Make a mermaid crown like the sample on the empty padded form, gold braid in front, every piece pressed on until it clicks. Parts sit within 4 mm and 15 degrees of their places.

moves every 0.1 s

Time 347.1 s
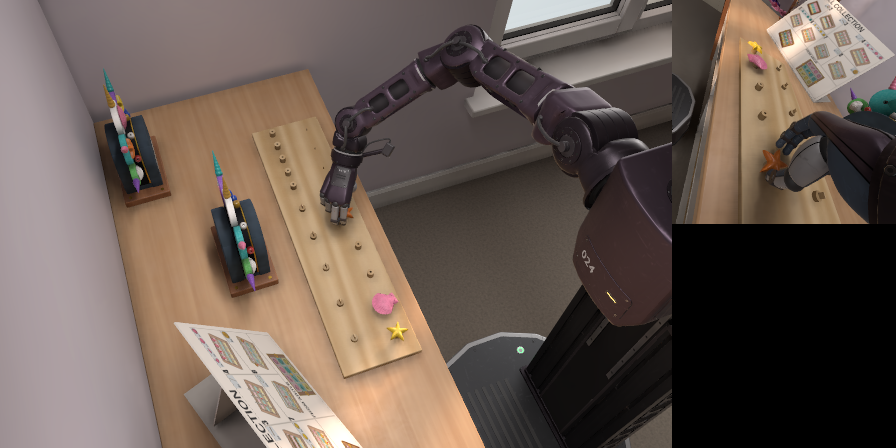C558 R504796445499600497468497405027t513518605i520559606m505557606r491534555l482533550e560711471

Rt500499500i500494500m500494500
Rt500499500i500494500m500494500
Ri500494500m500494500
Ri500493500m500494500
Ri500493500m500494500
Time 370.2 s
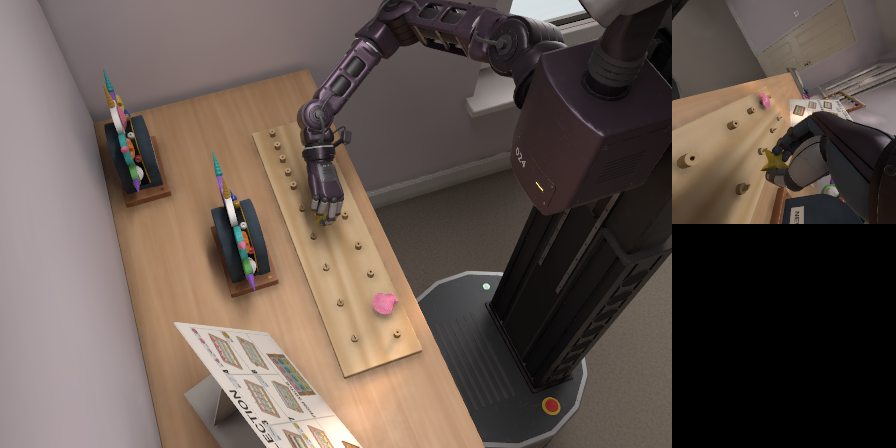C558 R493782433479591463542475413015t513519605i520547606m505546606r492534550l482534545e534722510

R476491511487507506500
R474491512485508508500
R475491511485509508500
R478492509486510507500t500509498r499501499
R479492508486510507500t500510498i499496498m500494497l500500499
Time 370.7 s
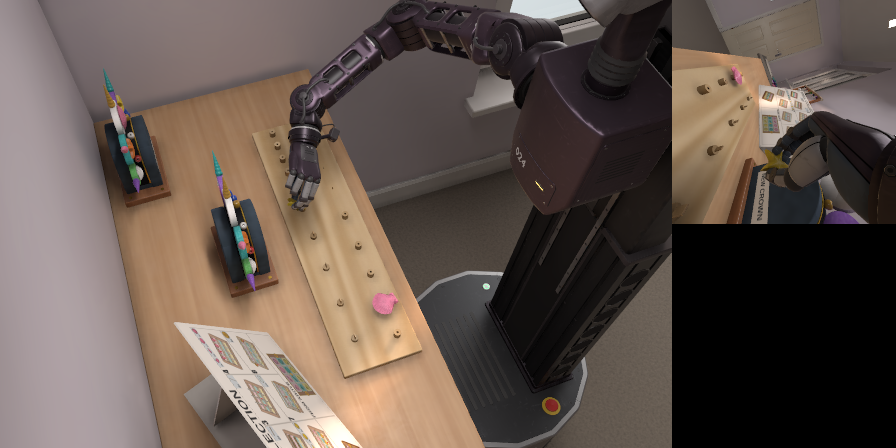C558 R480777439461575446533456416015t513519605i520547606m505546606r492535549l482534545e539726511

R481492507486511508500t500511498i499495498r500501498
R483492507486511508500t500508499i499497499m499495498
R485492505486511508500m499495498
R486492504486511507500t500509498i499496499m499494498r500500501
R487493503487511507500t500510498m500494497
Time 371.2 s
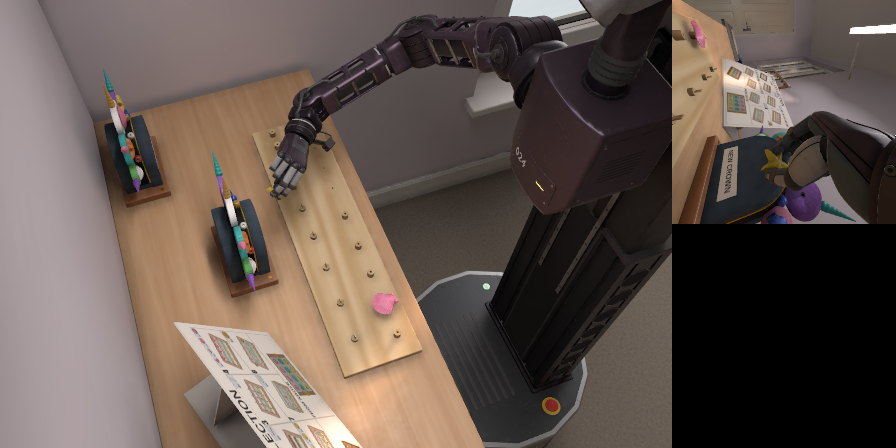C558 R470772442441553439524439424015t513519605i520547606m505546606r492536548l482534544e545735508

R488493502487512508500t500508499
R490493500487512508500
R491493500487512508500i499497499m500495498l500500501
R491493499487512508500t500509498
R492494497488512508500
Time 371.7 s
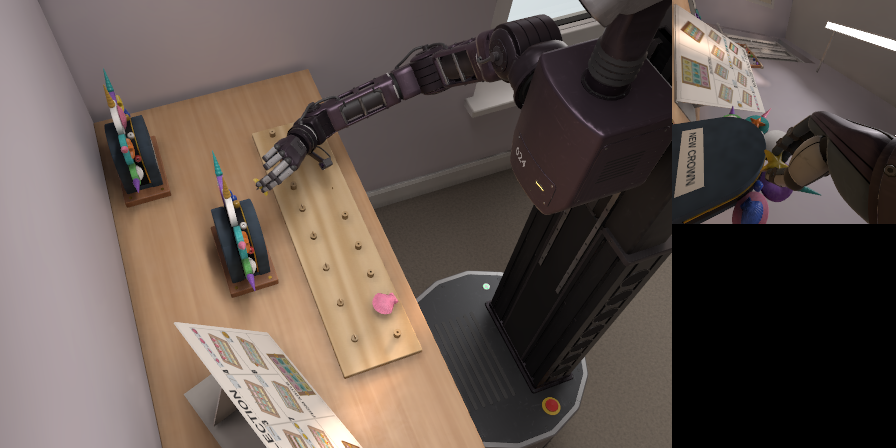C558 R464767443422529444518425436015t513519605i520547606m505546606r492536549l482534544e551747500

R492494496488512508500
R491494495488512508500
R490495494488513508500
R490496493489513508500
R490497493491511507500
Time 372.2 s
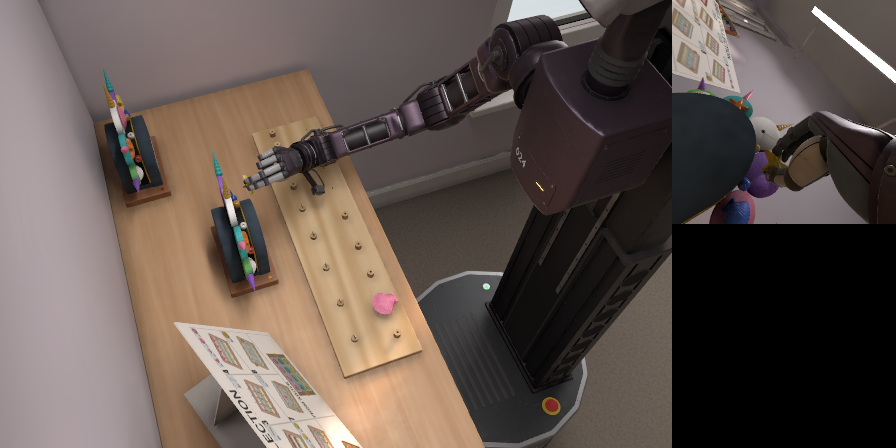C558 R458764441409506460517416449015t513519605i520547606m505546606r492536549l482534545e555758485

R490498494493508506500
R492499495495505504500
R494499496497503502500
R497500498499502501500
hold
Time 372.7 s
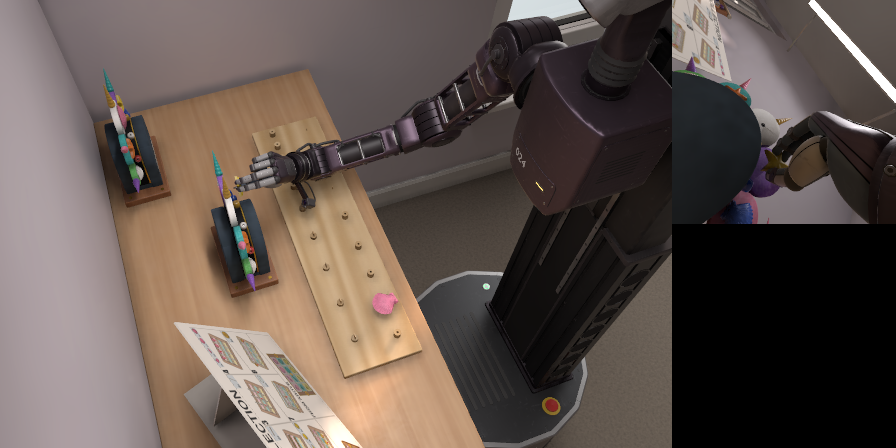C558 R455764440406499467518413453015t513519605i520547606m505546606r492536549l482534545e552760476

R500499499
R500499499
hold
hold
R497500499500499501500
R493500498500499502500
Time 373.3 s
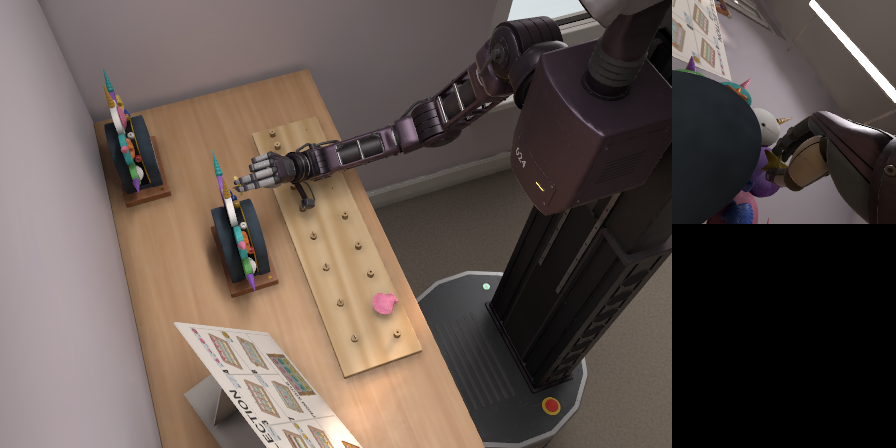C558 R454764439406498466519414453015t513519605i520547606m505546606r492536549l482534545e551760475

R493500497
R496500497
R497500498
R497500499
R498499499
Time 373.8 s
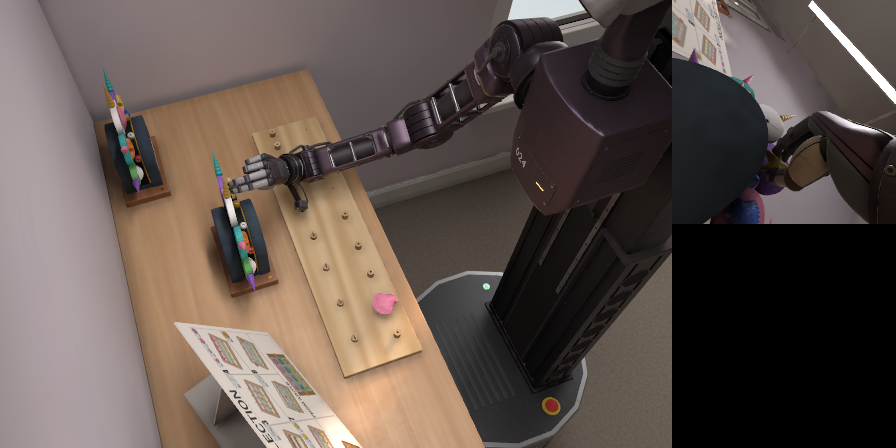C558 R451764439406497466520414453015t513519605i520547606m505546606r492536549l482534545e547759474

R499499498
hold
R500500499
hold
hold
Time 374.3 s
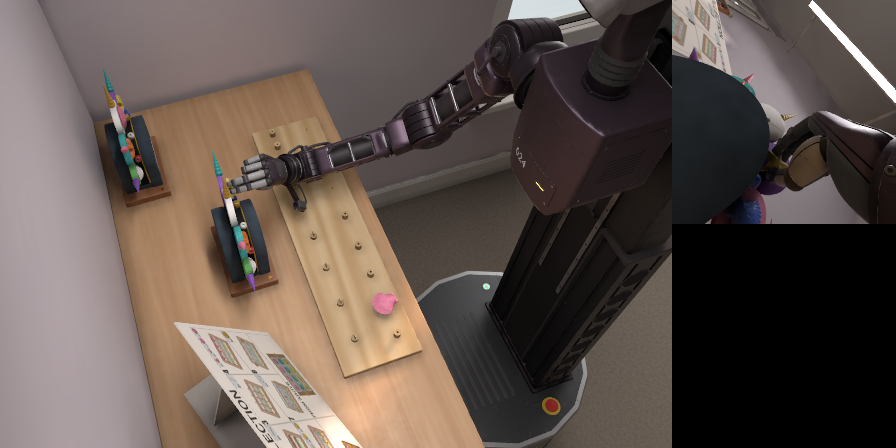C558 R451764438406497466520414453015t513519605i520547606m505546606r492536549l482534545e546759473

R499499499
R498499498
R497499498
hold
R497500498t500510498i499496498m499494497r500500499
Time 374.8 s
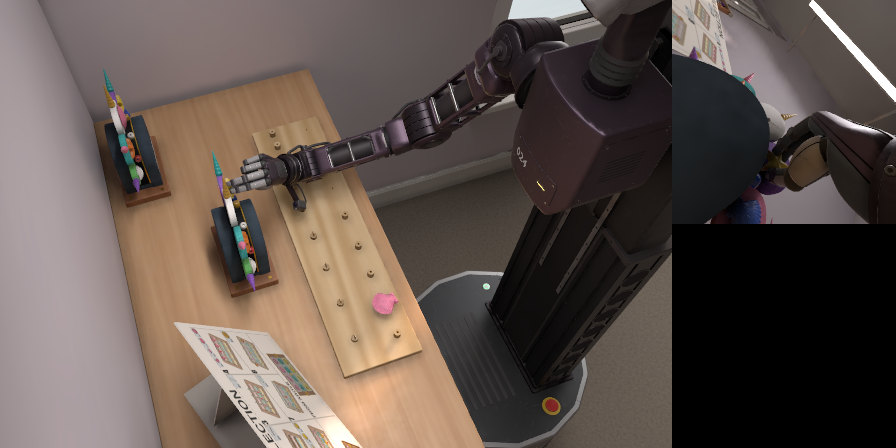C558 R450764438406497466519414453015t513519605i520547606m505546606r492536549l482534545e546759473

Rt500511498i499495498l500500499
R497499498m500493497
Rr500501499l500501499
Rm500494497
Rt500508498i499500499m500499498r500500501l501500501
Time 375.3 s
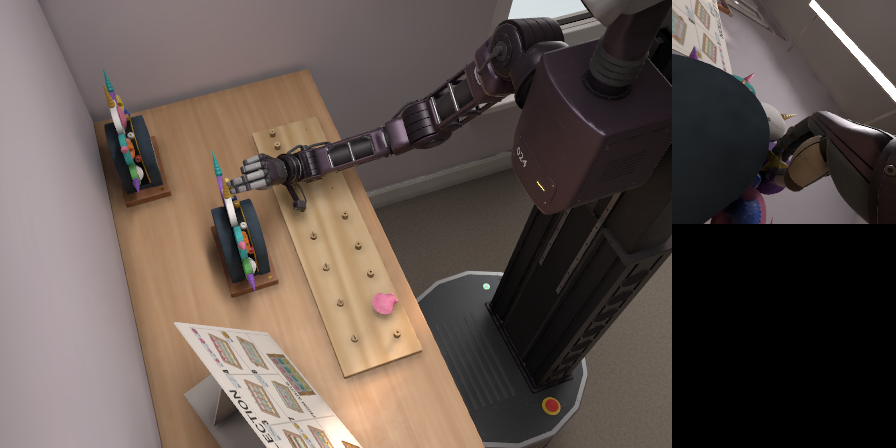C558 R450764438406497466519414453015t514519605i520547605m506546606r492536548l481535543e546759473

Rt499504499i500507500m500507499r500498503l501498503
Rt499500500i501512500m500513499r500498506l501498505
Ri500511500m500512499r500499503l500499503
Ri500508500m500510500r500500502
Ri499503500m500504500r500500502l500500501
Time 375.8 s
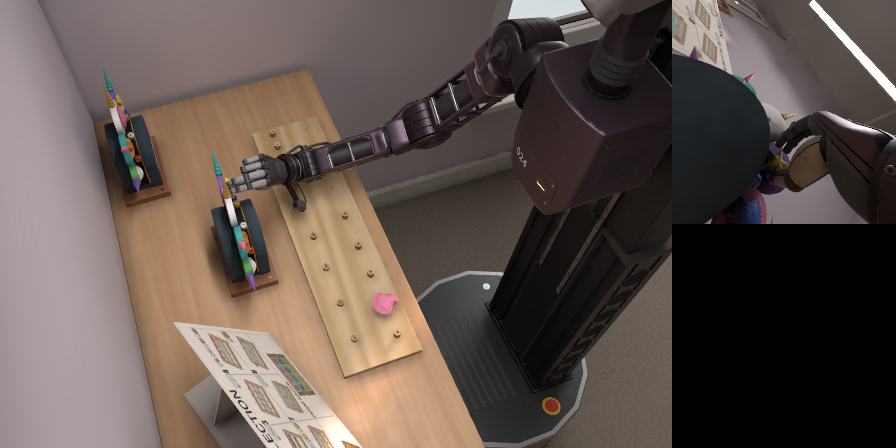C558 R450764438406497466519414453029t513519604i520560605m506560605r492534553l482533548e546759473

Rm500500501l500499502
R498499498t499500500m500499500l500500501
R502499499r500500501l500500501
R506499501
R509499503t499501500
R511498503
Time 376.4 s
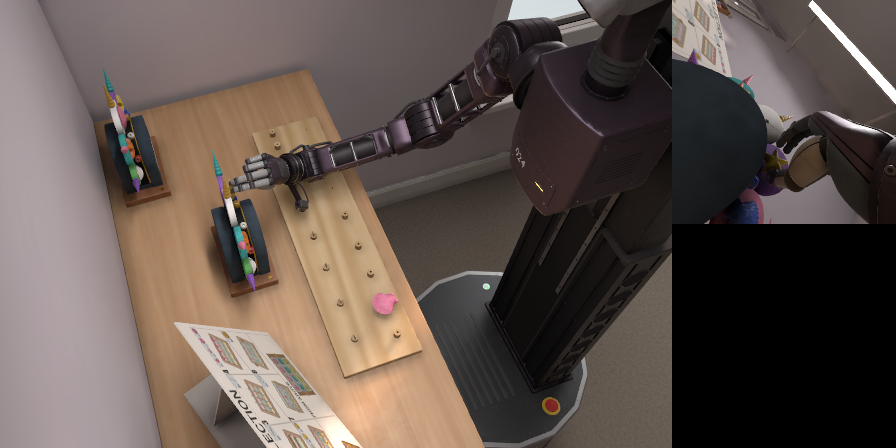C558 R452764439406497466519414453029t512519604i520560605m506560605r492534555l482533550e548759474

R508495499t500501500
R505493496t501500500
R501493495
R499494495
R496496495
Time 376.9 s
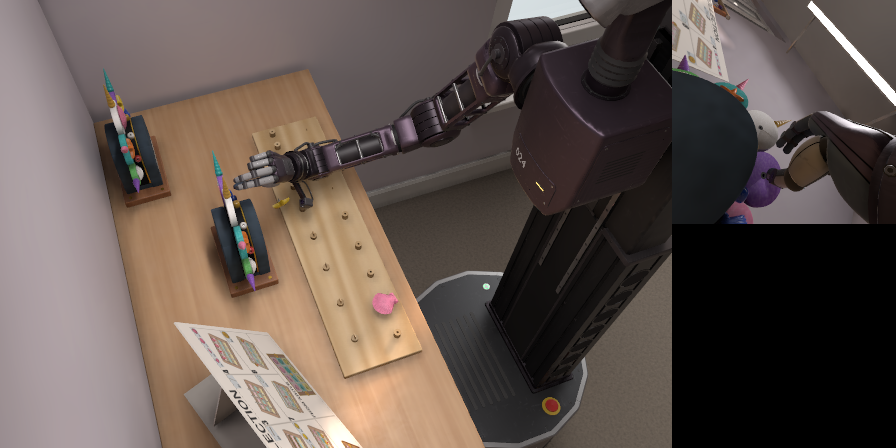C558 R454761438406497466520414453029t513519604i520560605m506560605r492534555l482533550e551760476

R494499496
R492500496
R492500497
R495499498
R499499499
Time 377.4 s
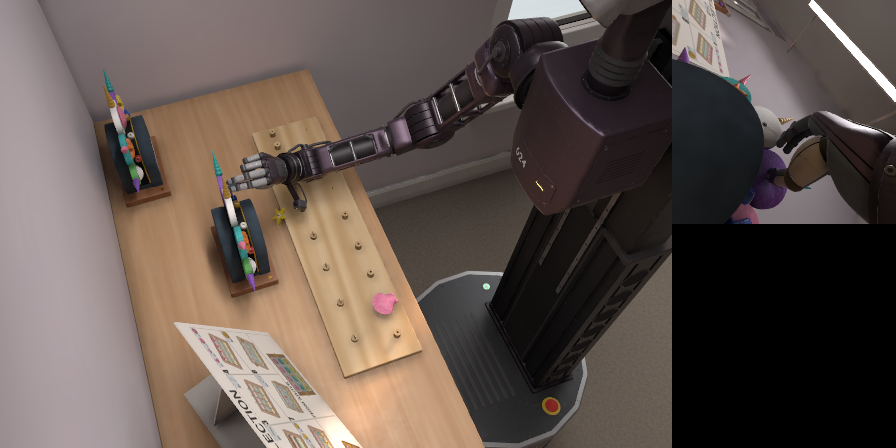C558 R451761437406497466520414453028t513519604i520560605m506560605r492534555l482533550e548759474

R502499500
R506499501t499500500
R509500502
R510499503
R508500502
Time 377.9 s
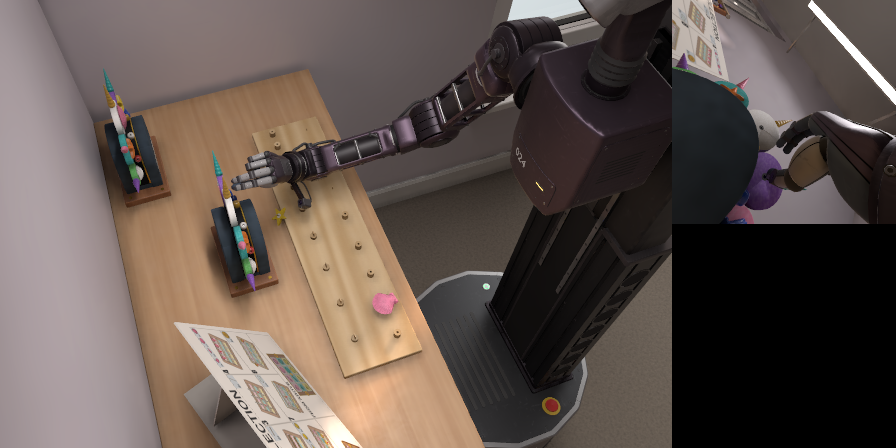C558 R453761438406497466520414453029t513519604i520560605m506560605r492534555l482533550e551760476

R505499501
R503500500
hold
hold
hold
R504499500
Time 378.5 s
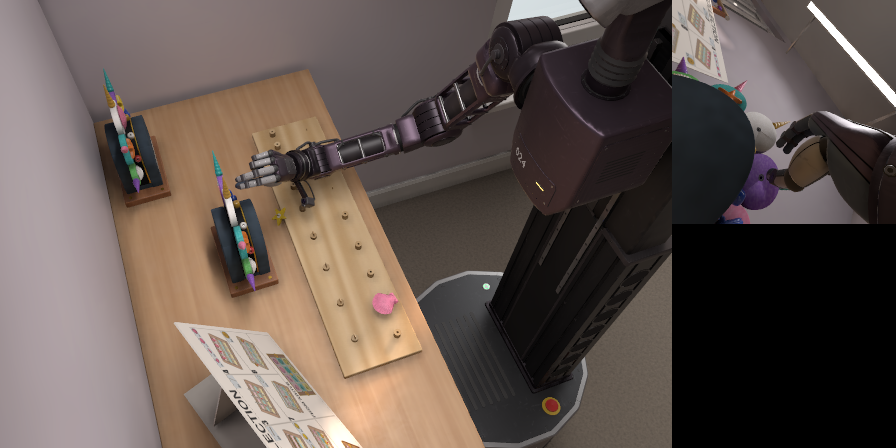C558 R455761438406497466520414453029t512519604i520560605m506560605r492534555l482533550e552760476

R507499501
R506499501
hold
hold
hold
Rt500499500i500501500m500499500
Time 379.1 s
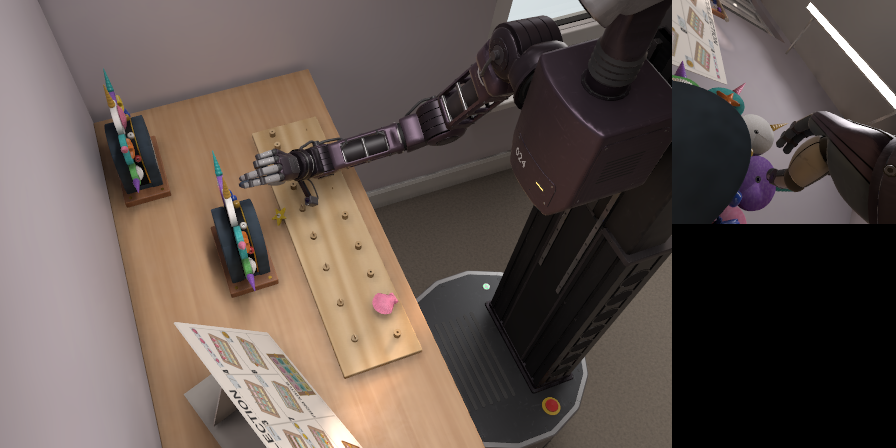C558 R457761439406497466520414453029t512519604i520560605m506560605r492534555l482533550e554761477

Rt500493502i499508502m499493497
Rt500483501i497519501m499482482
Rt500476500i494524499m499478466
Rt500478498i495520497m500485466
Rt500486497i496511497m500495478
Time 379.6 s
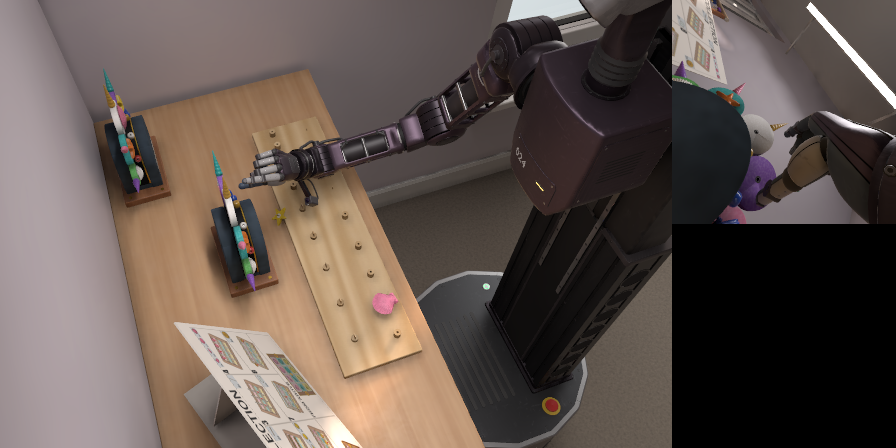C558 R457761439406497466520414453053t512496605i515585605m504537573r492534555l482533550e554761477

Rm501499492
Rm501500496
Rm501500497
hold
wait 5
R503501500503498499500t501503501i500497501
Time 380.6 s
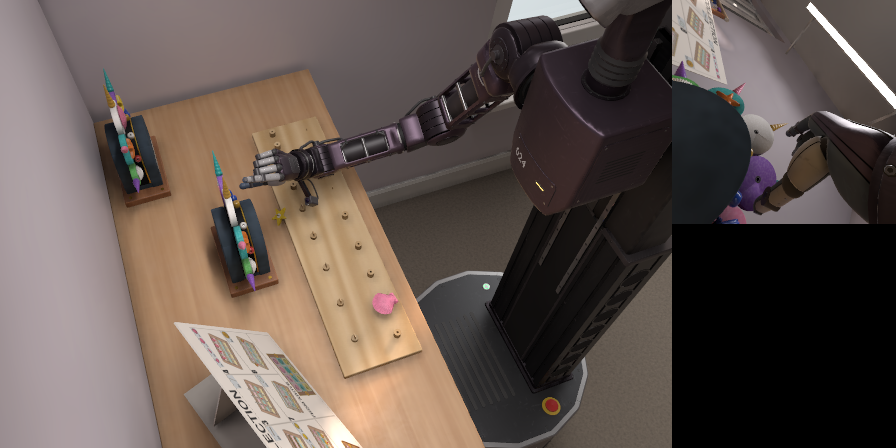C558 R457761439406497466520414453060t512490603i513588604m506536563r492534555l482533550e554761477

R505502502508497498500t501509500i500491498
R506504504513496497500t501514495i500488493
R506506504516495497500t500515488i500488488
R505507504517495496500t500512488i500490488
R504510503518495495500t500510491i501490493
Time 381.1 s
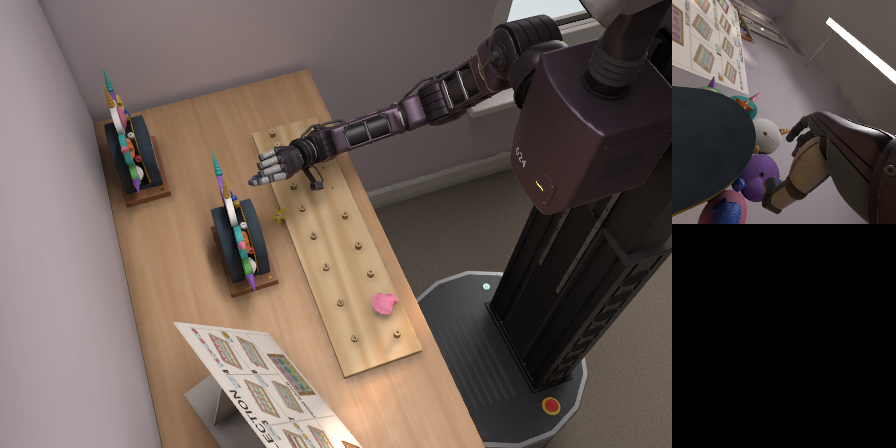C558 R459764441409511460519426436033t513508594i513570594m506536563r492534555l482533550e555756489

R503511503518495495500t500510496i501490497
R503512504518495496500t501510499i501489500
R504513504518494496500t500505500i500499500
R505513503517494495500t500503499i500498499m500500498r500500499l501500499
R505514503517495495500t500504500i500496500m499500500r500500501l500500501
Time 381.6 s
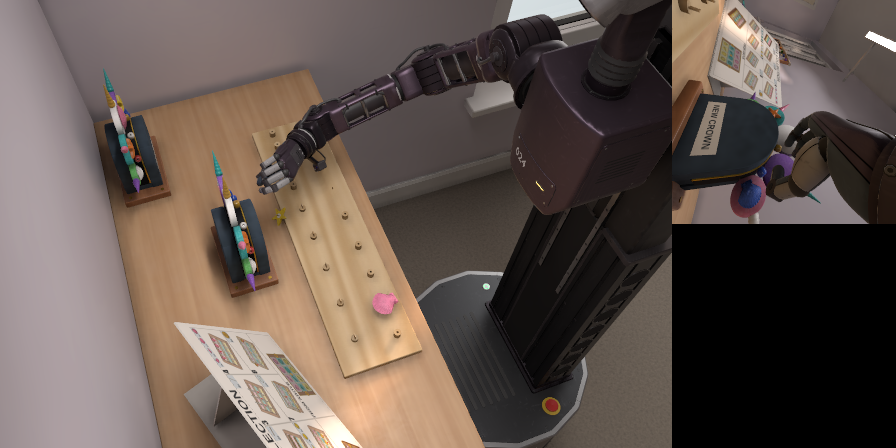C558 R461771443415532458521448417017t514519590i514561591m506536562r492534555l482533549e552746501

R505515503518495495500t500497500i501496499
R505515502518494495500t500499500i501493499m500500499r500500499l500500499
R505516502518494495500t500503500i500498500m500501500r500499500l501500500
R506516502518495495500t501504500
R507517502518495495500t501504500m500500501r500500501l500500501
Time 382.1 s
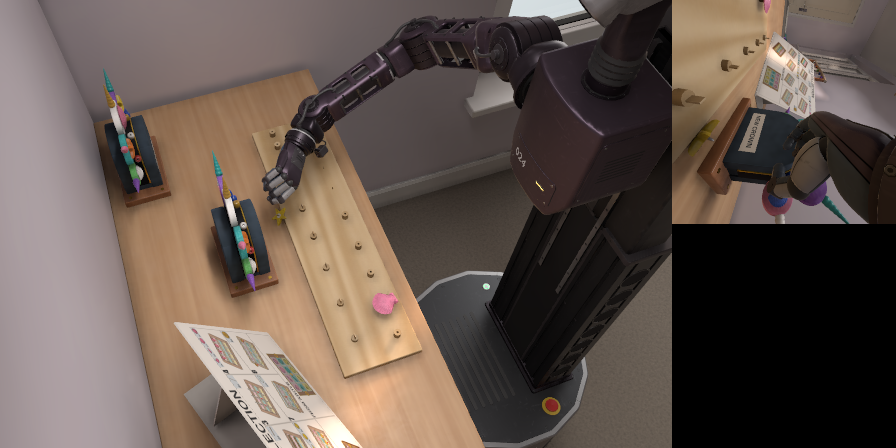C558 R464780444422550463526473407012t514521590i515554591m505537561r492534555l482533549e545735508

R507518502517495495500t500500499i500498499
R506518501517495495500t500501500i500500501
R505515500515495496500t500501500i500498500
R503512500511496497500t501504499i501496499m500500498r500500498l500500498
R502509500508498498500t500501500i500501500m500500501r499500500l501500500
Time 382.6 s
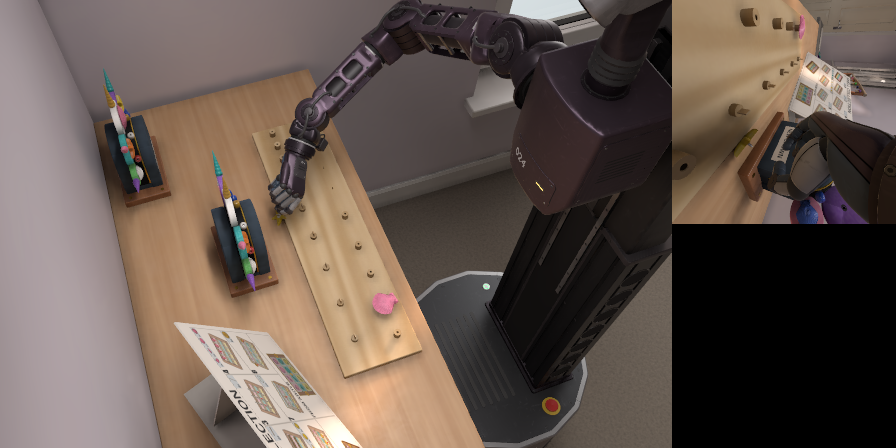C558 R467790446429566475534500406008t514524590i515553591m505536562r492534555l482533550e537726509

R501505500505499498500i500502500m500500501
R501502499r500500501l500500501
R501501499
hold
R501500499
hold
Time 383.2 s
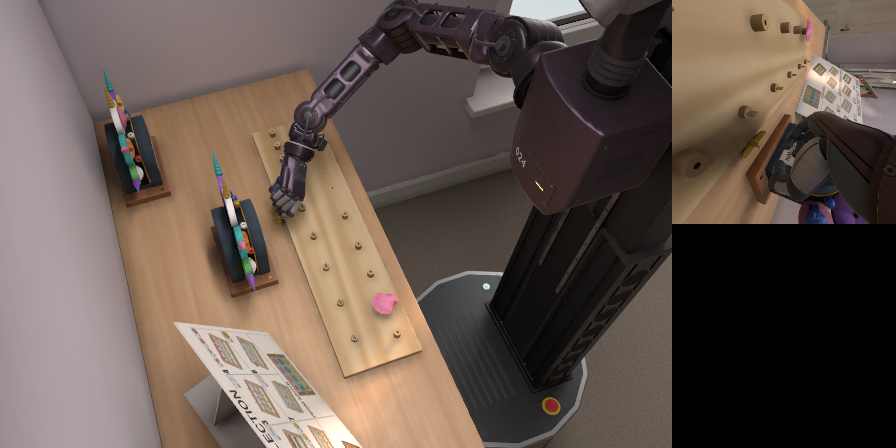C558 R467792446431568477534503406009t514524590i515555591m505536563r492534555l482533550e535726508

hold
R501504498499501497500
R501509497498502493500
R500512498
R500514499500501498500
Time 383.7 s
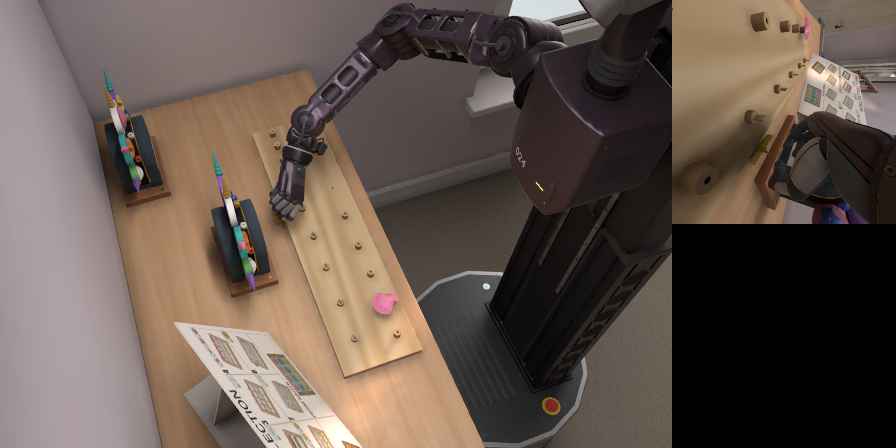C558 R467795446435572477533499406009t514524590i515555591m505536563r492534555l482533550e535728506

R501512499
R501508499
R501505499
R500503500
hold
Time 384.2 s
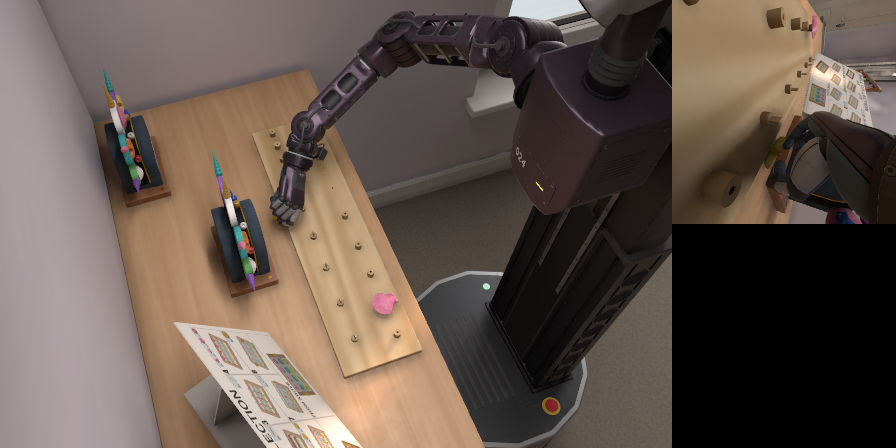C558 R467800446435572477532499405009t514524590i515555591m505536563r492534555l482533550e535731504

R501501499
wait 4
R501500500
hold
R501500499
hold
hold
Rt500505500i500495500
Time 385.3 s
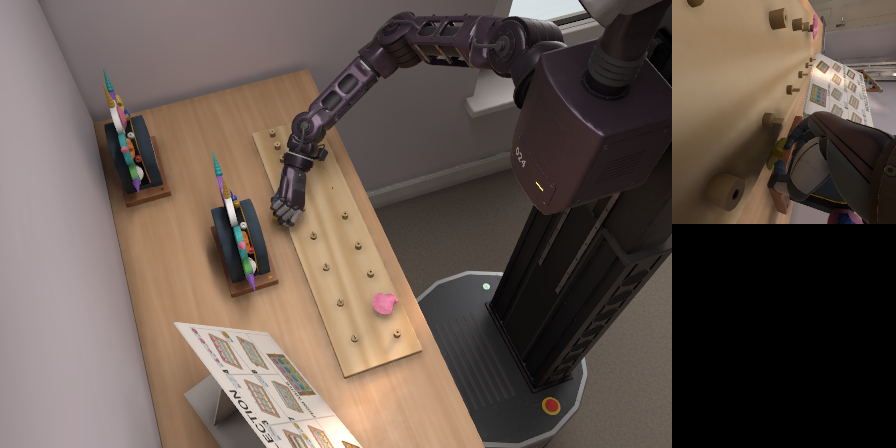C558 R468800446435572477532499405009t514524590i515555591m505536563r492534555l482533550e535731504

hold
Ri500495500
Ri500495500
Ri500495500
Rt500501500i501495500
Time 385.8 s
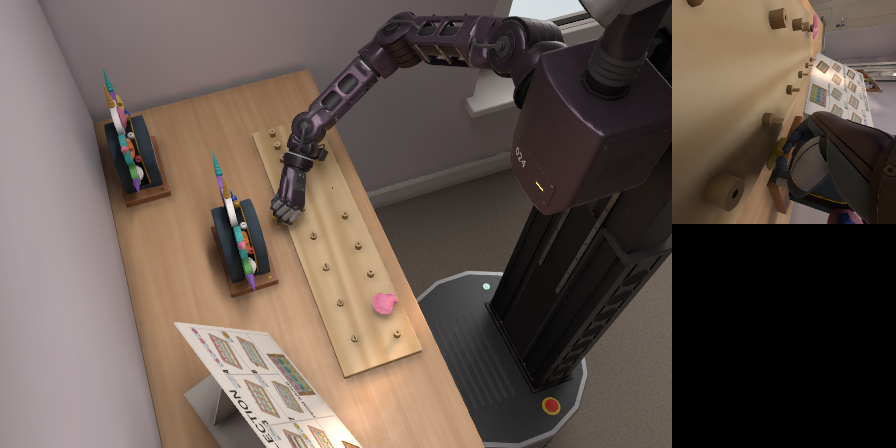C558 R468800446435572477532499405000t514529590i515547592m505536563r492534555l482533550e535731504

Rt500503500i501495500
Rt500504500i501496499
Rt500504500
Rt500504500
Rt500501499i500498499
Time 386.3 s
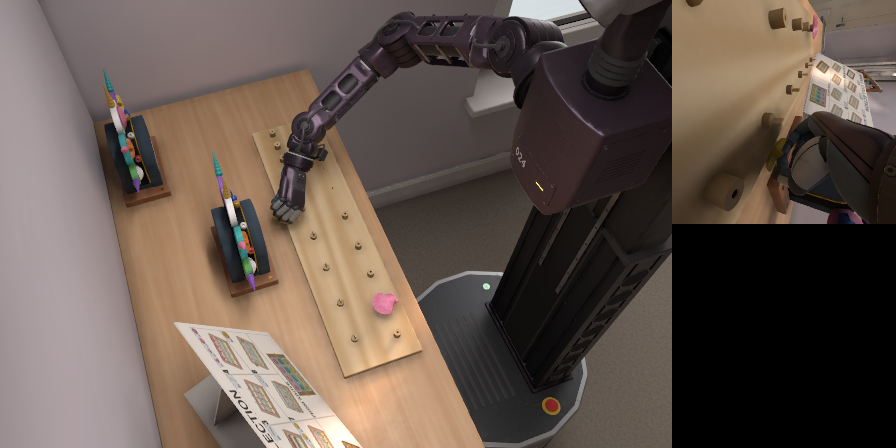C558 R468800446435572477532499405000t514533591i516544592m505536563r492534555l482533550e535731504

Rt501503498i501495498m500500498r500500498l500500498
Rt501501498i501496498m500500497l501500498
R501498500r500500497l501500498
R501496500m500500497l500500498
R501493499i499498499r500500498
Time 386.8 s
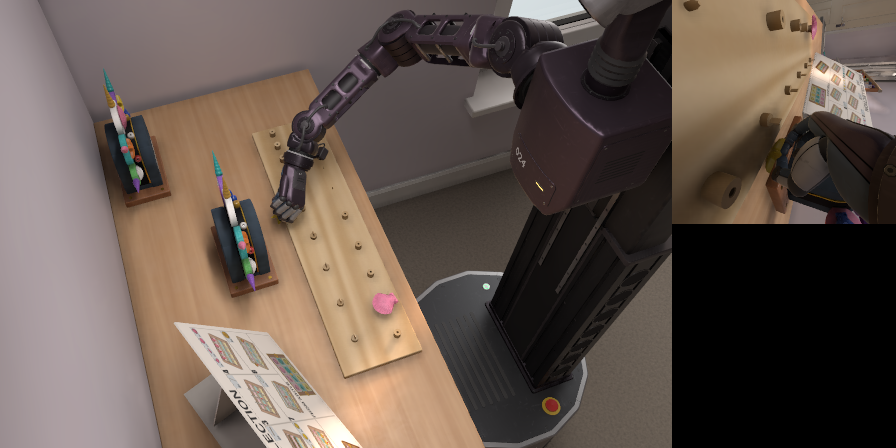C558 R468799446435572477532499405000t515532590i517543591m505536559r492534552l482533547e535731505

R500490499t500503499r500501498l500501499
R500488500
R500487499499501500500
R500488499497504498500
R500491498494508495500
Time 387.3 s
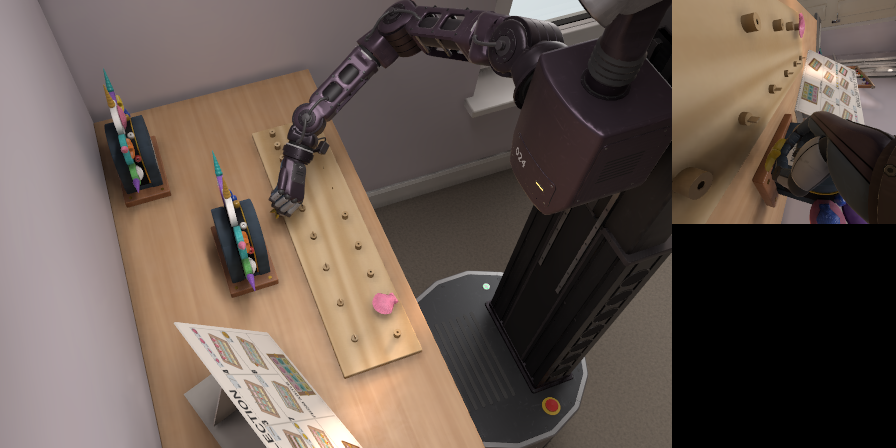C558 R468794446436573478528496404000t514532590i516543592m505536558r492535551l482534547e535727507

R499493498492511493500
R498493499490513493500
R498493500490514493500
R499494500490515492500
R499495500490515492500
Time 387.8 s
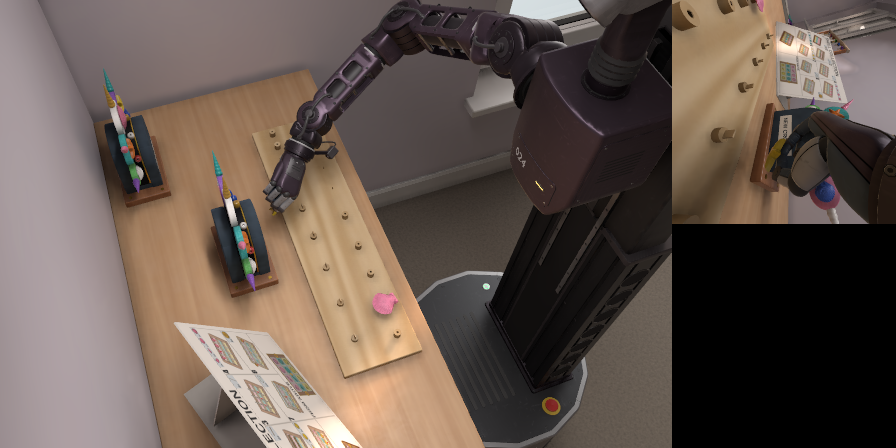C558 R467791446441578480502476403000t514532590i516543592m505536558r492535551l482534547e537727509

R499495500489515493500
R501496501489515494500
R501496502490515494500
R501496503490515494500
R501497504490515494500
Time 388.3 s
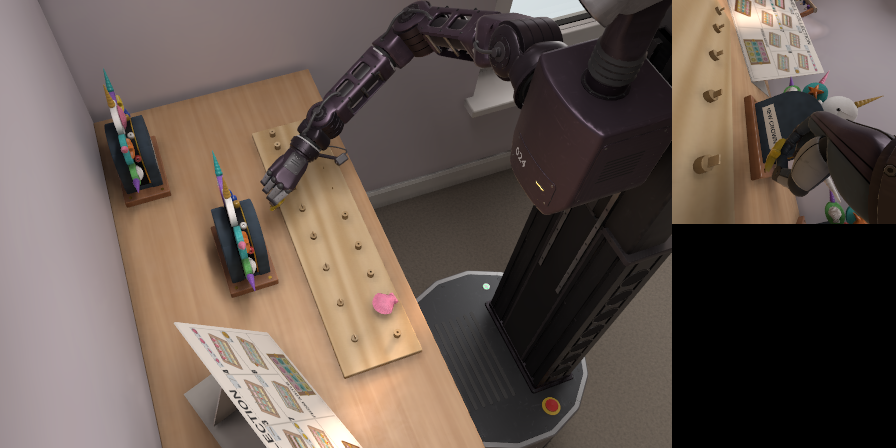C558 R467789447445581480472460413000t514532590i516543592m505536558r492535551l482534547e543730511

R502498505489515494500
R503498505489515495500
R504498507489516495500
R504498507489516495500
R504498508489515495500
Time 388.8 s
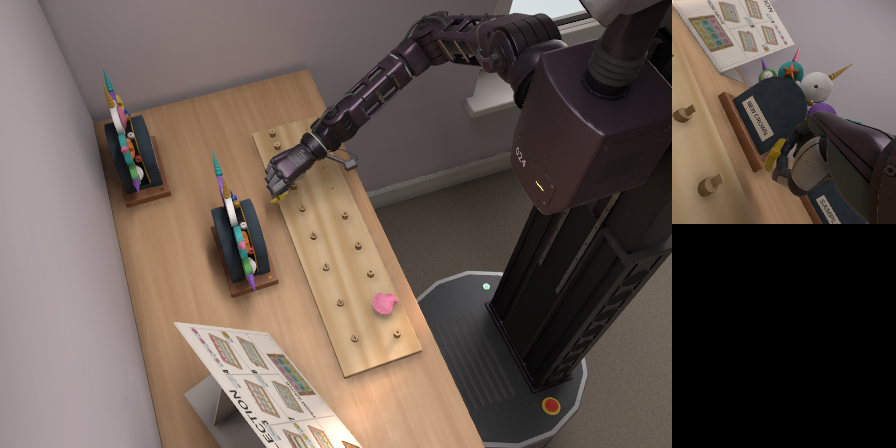C558 R469788451448583478445448435000t514532590i516543592m505536558r492535551l482534547e552736511

R505499509490515495500
R505500510490515495500
R505500509490515496500
R504500506493510498500
hold
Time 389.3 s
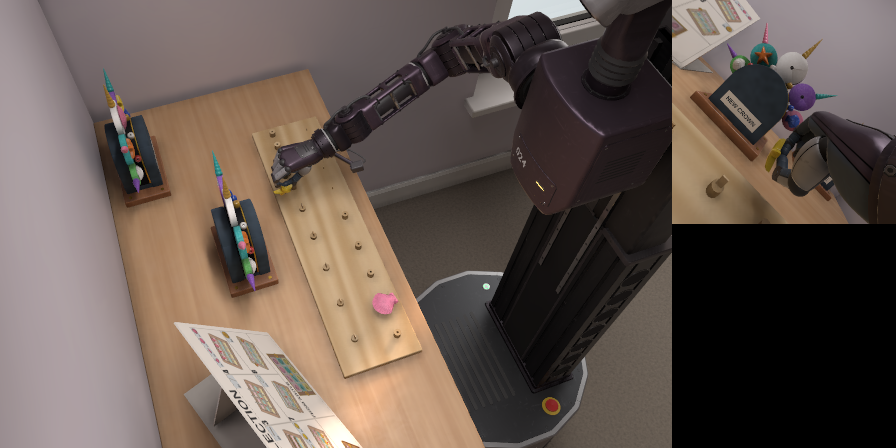C558 R471788456448583477429444458000t514532590i516543592m505536558r492535551l482534547e563743509

hold
hold
hold
R503499504496506498500
R506500509491512496500
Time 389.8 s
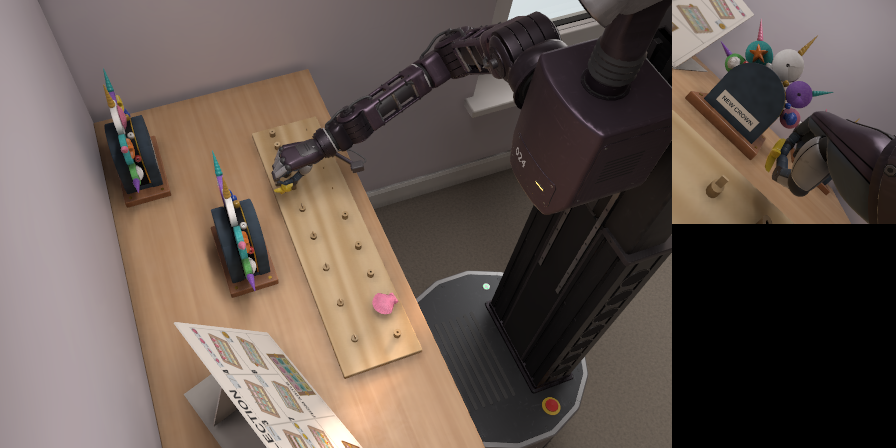C558 R471788457449583477427444462000t514532590i516543592m505536558r492535551l482534547e565743508

R508501513489515496500
R508501514488516496500e523511491
R509501514488516496500
R509502514488515496500
R509502515488515496500
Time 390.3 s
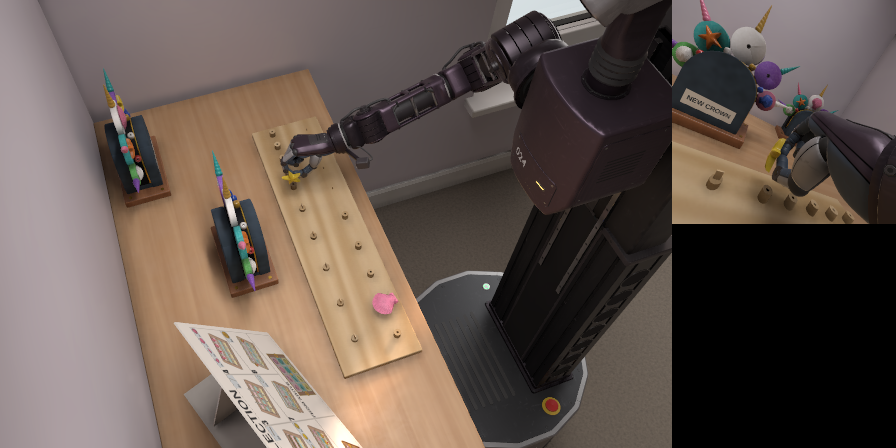C558 R476788465448581473416446500000t514532590i516543592m505536558r492535551l482534547e577749504

R510502516488515497500
R511503517488515497500
R511503517488514496500
R510503517488514496500
R511504518487514497500
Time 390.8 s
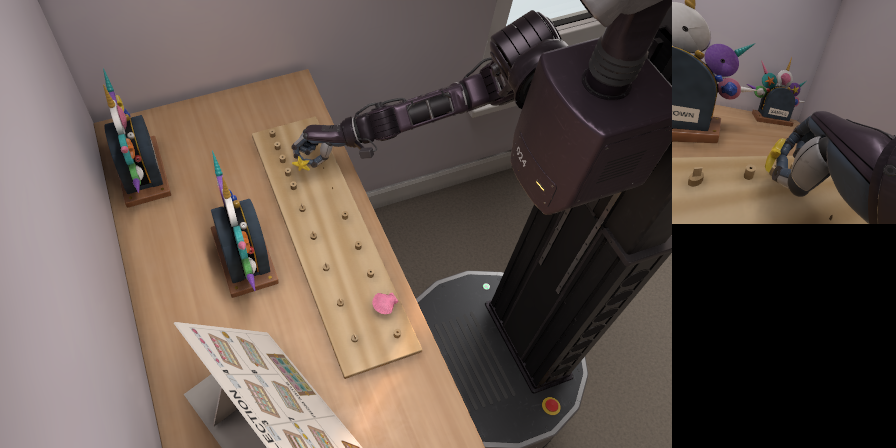C558 R481790474446578469416454531000t514532590i516543592m505536558r492535551l482534547e588753498

R512503518487514497500
R512504518487514496500
R512504519486514496500
R511504519486513497500
R511505518486513497500
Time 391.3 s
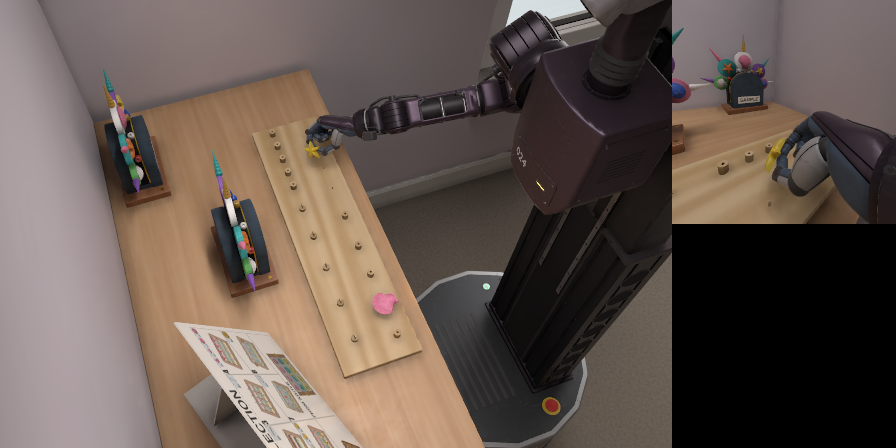C558 R487792484442573464426471561000t514532590i516543592m505536558r492535551l482534547e596754493

R511505517486513496500
R511505515486513496500
R509505513486512497500
R507504510488510497500
R504503506491507498500
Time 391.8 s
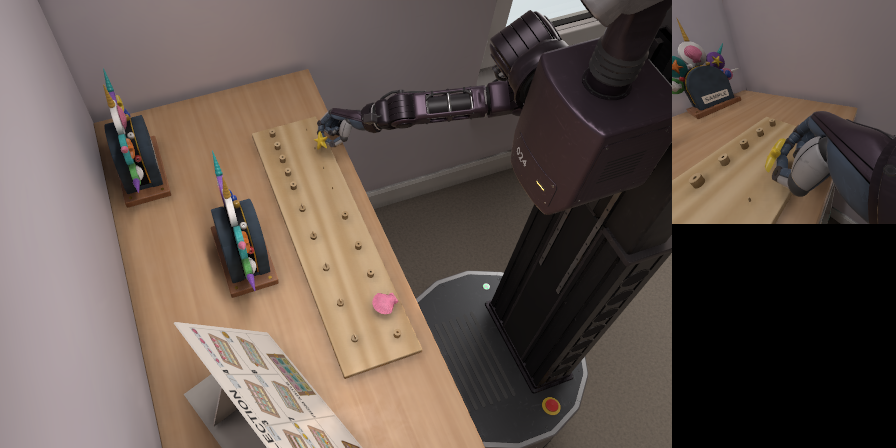C558 R493794492438567459440494580000t514532590i516543592m505536558r492535551l482534547e600754490

R502502503494505499500
R501501501496503499500
hold
hold
R499500499500500500500
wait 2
R500500499
R500501499
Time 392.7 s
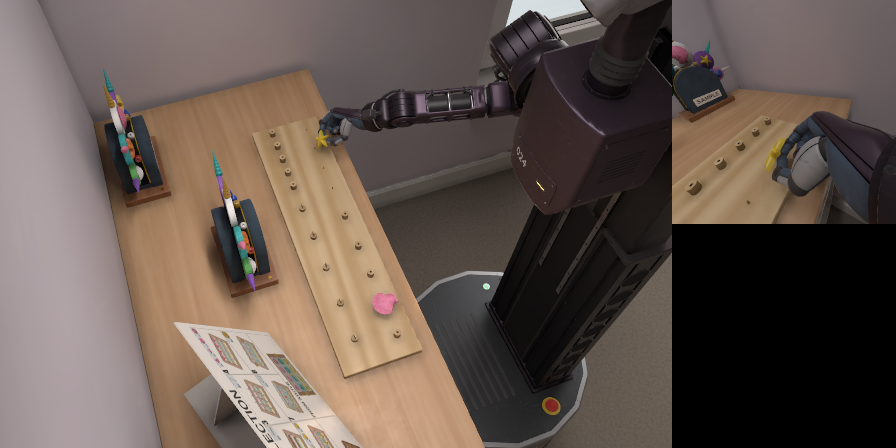C558 R493795493437564457445501583000t514532590i516543592m505536558r492535551l482534547e600754490

R499504500499501502500
R499506501498501504500
R499508500498500503500
R500509500
R500509499
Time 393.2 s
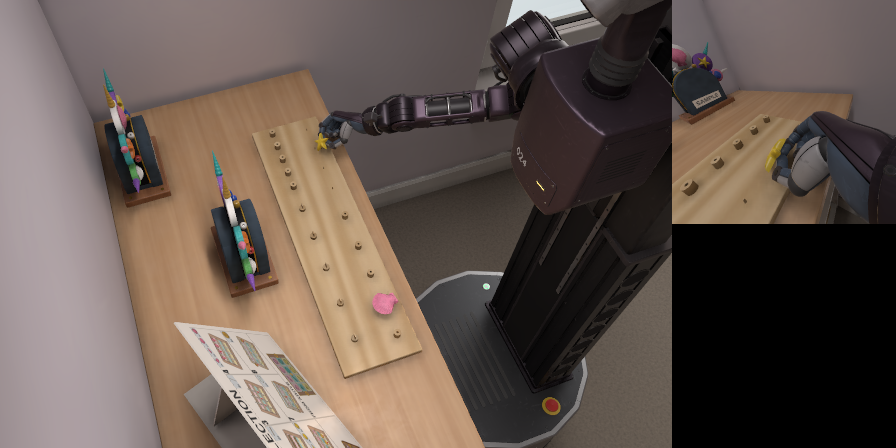C558 R493797493434561456445501584000t514532590i516543592m505536558r492535551l482534547e600756488

R500507499
R499504499
R499502499
R500502499
hold
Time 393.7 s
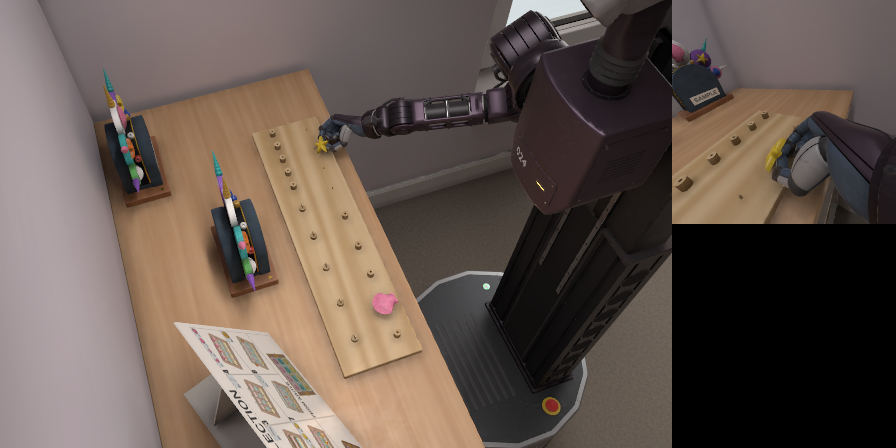C558 R493800493434561456445501583000t514532590i516543592m505536558r492535551l482534547e599756487

R500500499
hold
Rt500502499
Rt500501500i500499500
Rt500499500i500501500
